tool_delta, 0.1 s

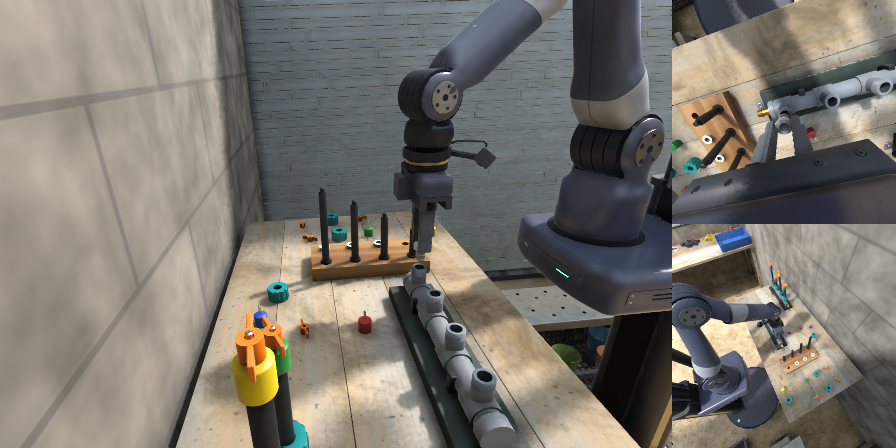R 129 268 548, 0 100 0, 9 0 -100, 22. Base. Camera 401, -1 39 92, 100 4 0

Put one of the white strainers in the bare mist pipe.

R499500513500500499494 B500500500
